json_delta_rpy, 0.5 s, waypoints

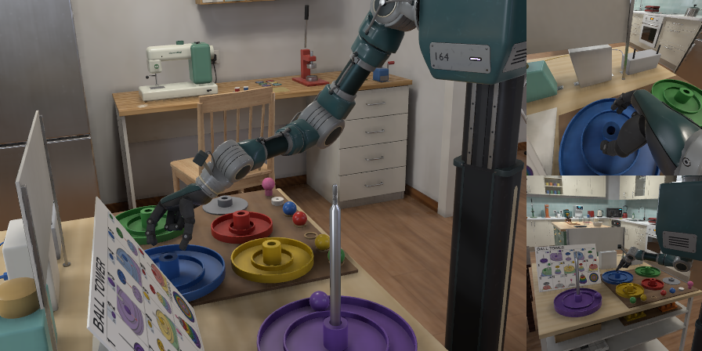R 619 -347 92, 52 23 -83, 40 -92 0, 62, tips 14 8 124, 23 85 125, 6 85 125, -10 40 66, -22 40 59. Base. Camera 1191 636 616, -62 -71 -33, -74 67 -5

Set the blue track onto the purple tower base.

{"arm": {"position": {"x": -2.2, "y": 0.5, "z": -36.2}, "rotation": {"roll": -0.4, "pitch": -0.4, "yaw": 0.0}, "grip": 0.52, "thumb": {"thumb_x": 0.4, "thumb_y": 6.9, "thumb_z": 0.0}, "index": {"index_x": 0.0, "index_y": -7.1, "index_z": 0.0}, "middle": {"middle_x": 0.0, "middle_y": -7.1, "middle_z": 0.0}, "ring": {"ring_x": 0.0, "ring_y": 0.5, "ring_z": -0.5}, "little": {"little_x": 0.4, "little_y": 0.1, "little_z": -0.7}}, "base": {"forward": 0.1, "left": 0.1, "turn_left": 0.0}}
